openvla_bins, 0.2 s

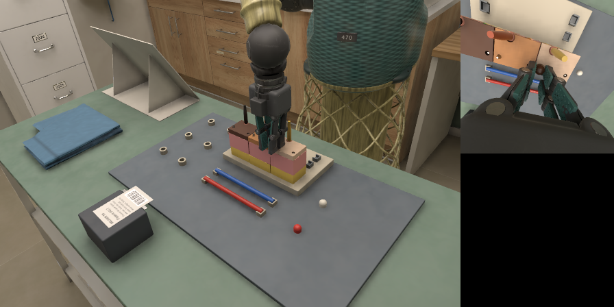R 99 -28 853, 10 81 58, 71 35 -61, 16. Base. Camera 618, -10 -81 -58

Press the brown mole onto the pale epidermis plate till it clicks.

128 128 128 128 128 128 21 128 128 128
